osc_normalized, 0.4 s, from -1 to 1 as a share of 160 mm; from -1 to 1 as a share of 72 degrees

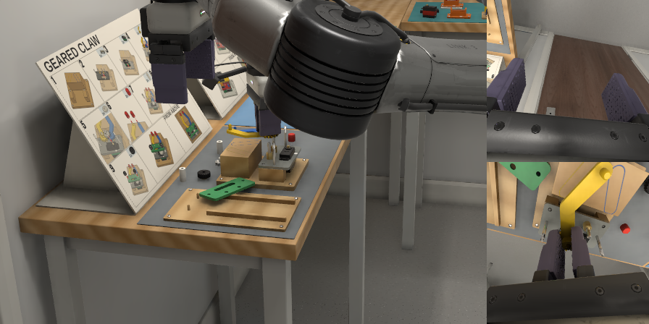R 509 -128 102, 0 0 -100, 50 -87 0, 12. L 499 292 315, 0 0 -100, 0 100 0, 94. Camera 148 1203 605, 27 -88 -38, -96 -28 -4

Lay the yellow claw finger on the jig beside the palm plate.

[-0.004, 0.008, -0.023, 0.000, 0.000, 0.000, 0.85, 0.000, 0.000, 0.000, 0.000, 0.000, 0.000, -1.00]
